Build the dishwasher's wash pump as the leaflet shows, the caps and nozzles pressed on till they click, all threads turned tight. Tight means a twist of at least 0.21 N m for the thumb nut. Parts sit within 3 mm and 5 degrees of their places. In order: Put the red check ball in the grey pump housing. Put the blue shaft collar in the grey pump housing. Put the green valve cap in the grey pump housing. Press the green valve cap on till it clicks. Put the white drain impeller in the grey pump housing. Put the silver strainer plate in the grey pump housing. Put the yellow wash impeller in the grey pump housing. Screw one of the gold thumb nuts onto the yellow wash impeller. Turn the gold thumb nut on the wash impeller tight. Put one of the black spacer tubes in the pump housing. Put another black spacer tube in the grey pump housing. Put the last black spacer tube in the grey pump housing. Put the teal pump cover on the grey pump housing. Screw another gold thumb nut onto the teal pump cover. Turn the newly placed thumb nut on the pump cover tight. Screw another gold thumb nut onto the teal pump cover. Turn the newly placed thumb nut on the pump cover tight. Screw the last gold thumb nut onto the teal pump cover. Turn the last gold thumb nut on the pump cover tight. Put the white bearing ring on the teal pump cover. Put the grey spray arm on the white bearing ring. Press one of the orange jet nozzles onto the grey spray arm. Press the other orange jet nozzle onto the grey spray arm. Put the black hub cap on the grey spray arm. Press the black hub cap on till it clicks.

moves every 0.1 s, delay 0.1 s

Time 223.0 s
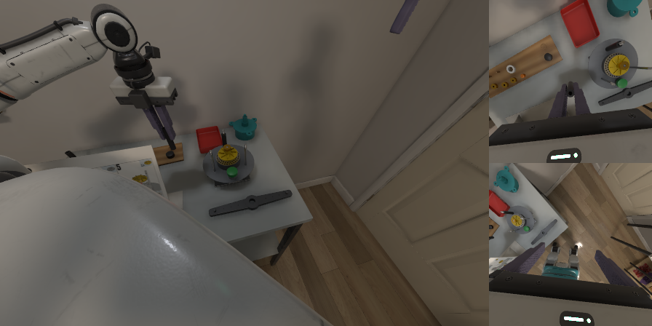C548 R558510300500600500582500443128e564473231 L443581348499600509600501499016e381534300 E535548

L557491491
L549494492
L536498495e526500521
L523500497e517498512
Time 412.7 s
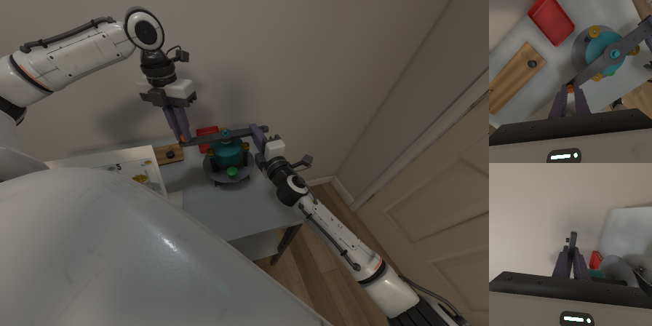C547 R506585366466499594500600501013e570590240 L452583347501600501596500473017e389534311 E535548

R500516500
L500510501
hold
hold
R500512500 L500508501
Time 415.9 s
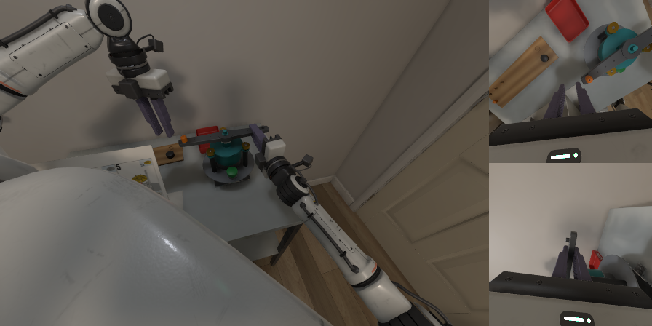C548 R506585366466500594500600500013e567593238 L436578347501600501598499479028e383536303 E535548

L443519500501495500500e481517461
L443522500501495501500e482504459
L442523500501495501500e485493461
L442522501501495501500e489494466
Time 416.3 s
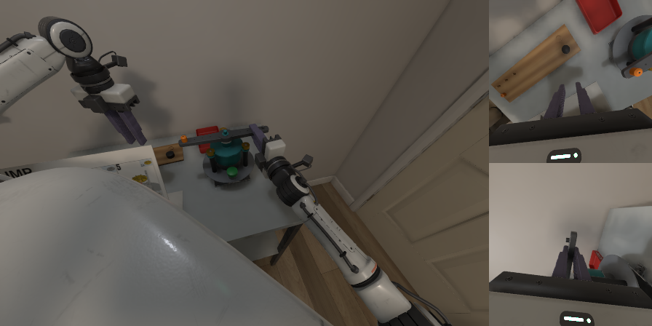C548 R506585366466500594500600500013e567593238 L411587347501600503599499486028e374542286 E535548

L443522501502494501500
L444524501502494501500
L444524501502495500500
L444525501502495500500e498504485
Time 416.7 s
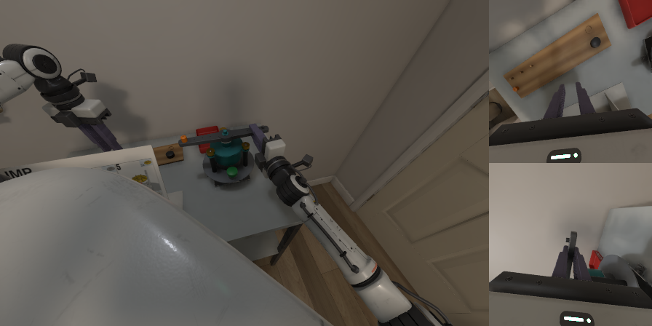C548 R506585366466500594500600500013e567593238 L386597348501600505600499494028e371541273 E535548

L444525501501495501500e499505491
L444525501501495501500e500504497
L444525501502495501500e501506501
L445525501502495501500
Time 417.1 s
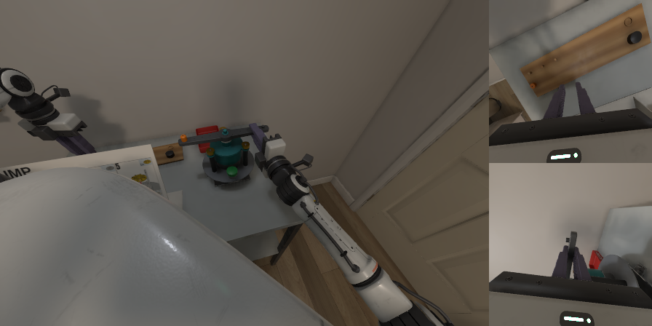C548 R506585366466500594500600500013e567593238 L361608348501600506600499501028e370542269 E535548

L446524501501495501500
L452521502501495501500
L459517503502496501500
L470512502502497501500
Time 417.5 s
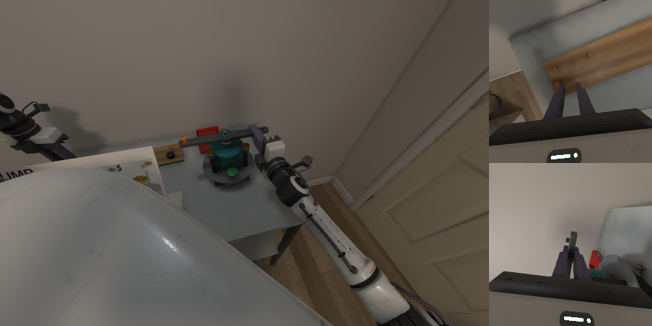C548 R506586366466500594500600500013e566593238 L339619347500600508600499509028e371545274 E535548

L481507502
L491503503
L496501502
hold
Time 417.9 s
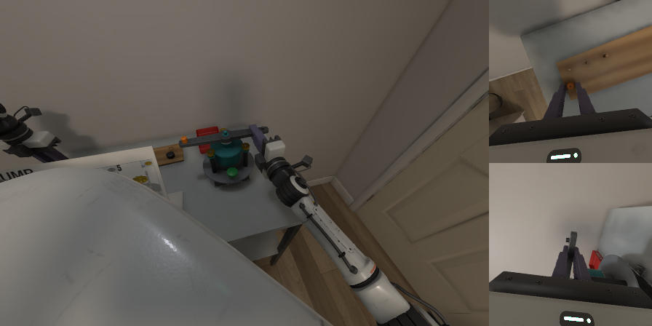C548 R506586366466500594500600500013e566593238 L331622348499600509599500510028e373546280 E535548

hold
hold
hold
L501503500
L501506500
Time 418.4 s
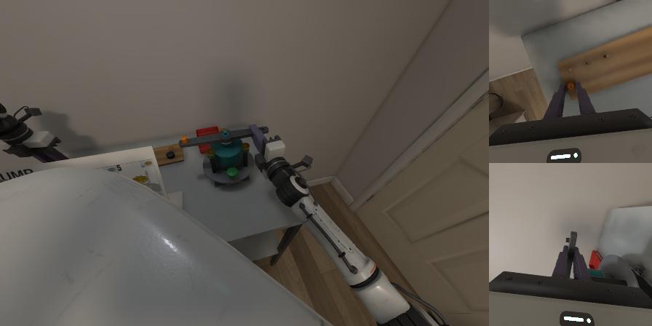C548 R506586366466500594500600500013e566593238 L331622348499600509599500510028e373546280 E535548

L501511501
L500515501
L500513500
L500509500
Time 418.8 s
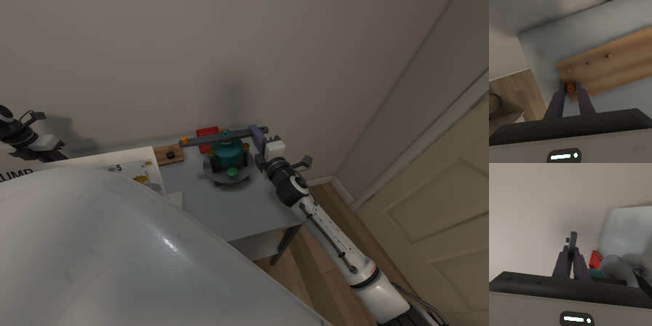C548 R506586366466500594500600500013e566593238 L331626348499600509599500511028e373547281 E535548

L500505500
hold
hold
L500500499500499500479
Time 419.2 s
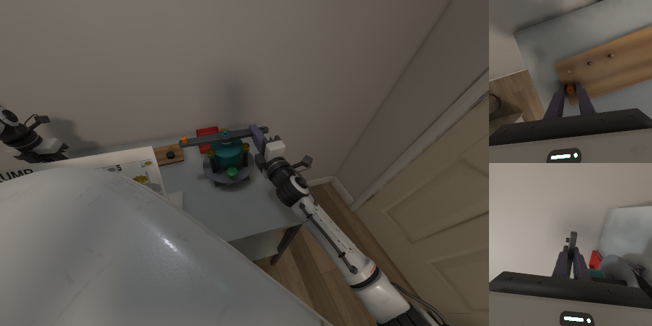C548 R506586366466500594500600500013e566593238 L331629348499600509599500511028e374548281 E535548

hold
hold
L500501500
hold
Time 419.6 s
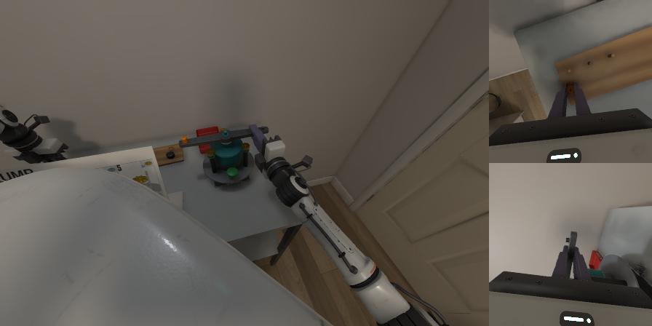C548 R506586366466500594500600500013e566593238 L331629348499600509599500511017e373548281 E535548

hold
L502497500500501500500
L506493501500502500500
L515487501500503500500
L525481502499505500500
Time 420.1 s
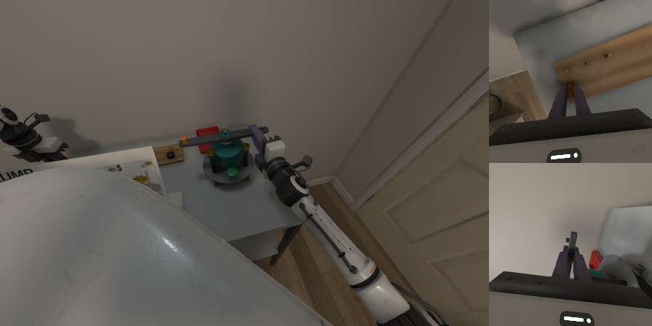C548 R506586366466500594500600500013e567593238 L333627348499600509600500509017e373547280 E535548

L536477503499508500500
L547475504500511499500e496498482
L553474504500512499500
L555474504500512499500
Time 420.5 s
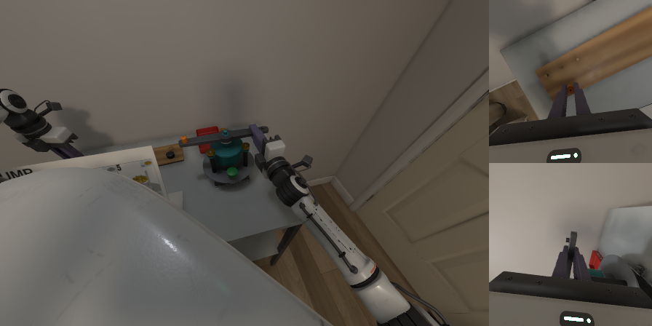C548 R506586366467500594500600500013e567593238 L350616350499600509600501496017e371545272 E535548

L556475504499512499500
L557476504499513499500
L558477505499513499500e501498508
L558477505500513499500e502500512
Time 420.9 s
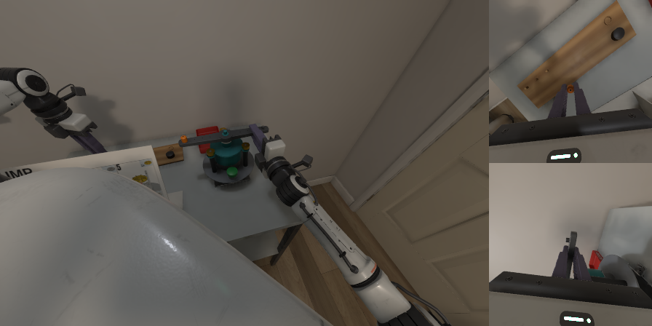C548 R506586366467500594500600500013e567593238 L374605352501600509597501478017e370542270 E535548

L557478505500513499500e503499516
L557479505499513499500e505496523
L558480505499513499500e506496525
L558480505500513499500e508494528
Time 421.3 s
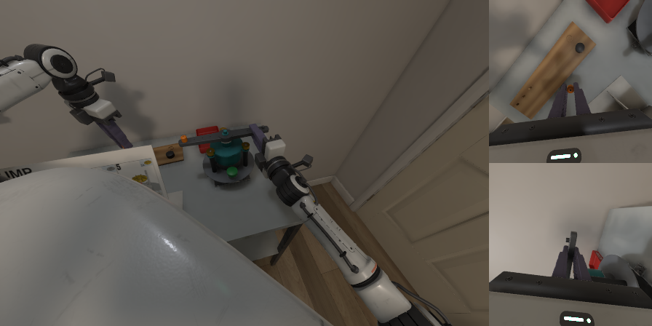C548 R506586366467500594500600500013e567593238 L399596354503600508591501459017e372541277 E535548

L558481505500512499500e511494532
L558482505500512499500e514494535
L558482505500513499500
L558482504500513500500
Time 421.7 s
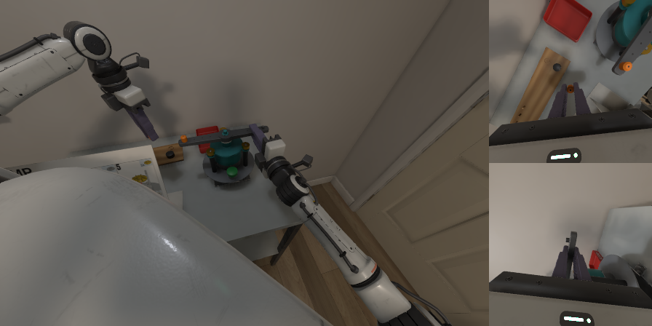C548 R506585366467500594500600500013e567593238 L425587356505600508582501443017e376539291 E535548

L558483505500513500500
L558485505500513500500
L558486505500513499500
L559486505500513499500
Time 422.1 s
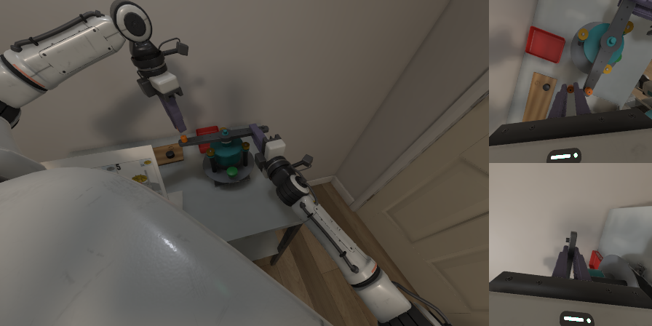C548 R506585366467500594500600500013e567593238 L450580358505600506569501428017e387534308 E535548

L559487505500513499500e539485533
L559489505500513499500
L559489505501513499500
L560491505500514500500
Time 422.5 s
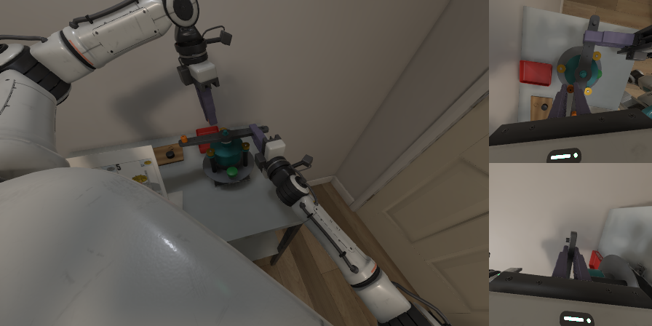C548 R506586366467500594500600500013e567593238 L476575360507600504553500415017e404529323 E535548

L560493505500513500500
L558496504501513499500
L552498504501512499500
L545500504501510499500e539494507
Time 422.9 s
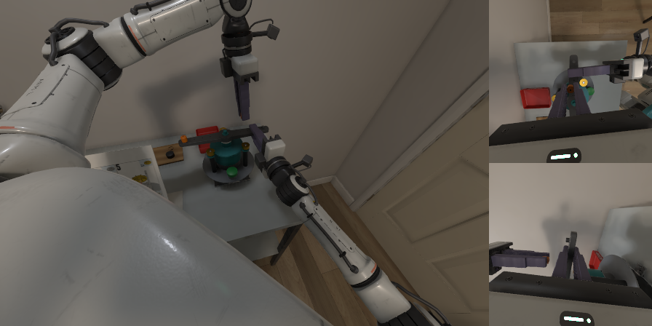C548 R506586366467500594500600500013e567593238 L502572362508600503535500406017e426525333 E535548

L533501503501507499500e529495504
L522501502501505499500e519498502
L511501502e510499501
L504501501500501500500
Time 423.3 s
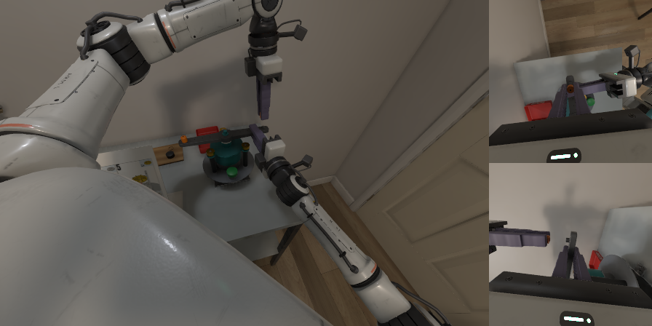C548 R506586366466500594500600500013e567593238 L515573363508600502526500403017e440523335 E535548

L501500500
hold
L500500500
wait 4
L500503500
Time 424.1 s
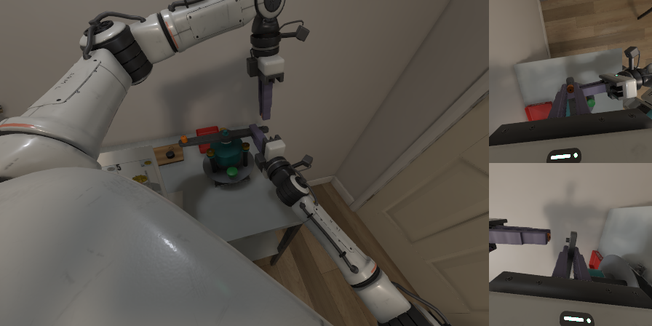C548 R506586366466500594500600500013e567593238 L515573364508600502525500403017e442523335 E535548

L500506501500500499500
L500512501
L500516500
L499517500
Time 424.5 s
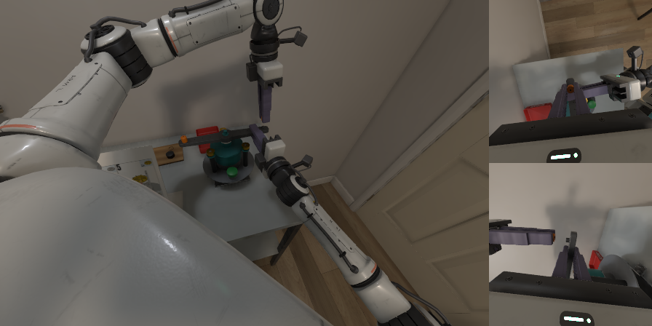C548 R506586366466500594500600500013e567593238 L516577364509600502525500403017e441524335 E535548

L500513500
L500510500
L500507500
R500497499500500499500 L500507500
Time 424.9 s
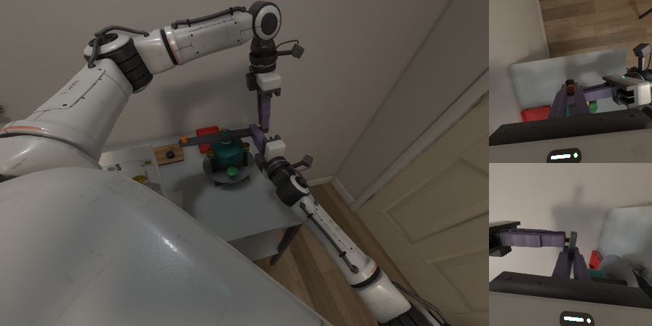C548 R506586366466500594500600500013e567593238 L515582364509600502525500403017e440527336 E535548

R500493499501500498500 L500509500
R499489500502500497500 L499511501
R499486500 L499513501
R499486500503499497500 L499513500
